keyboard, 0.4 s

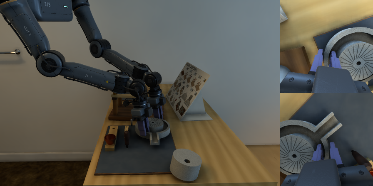R 19 469 837, 15 98 -9, -49 0 -87, 22. L 96 470 976, 15 98 -9, -48 0 -87, 22. Base. Camera 528, 0 32 95, 100 1 0

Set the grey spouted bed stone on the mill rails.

R> x22 L> x22
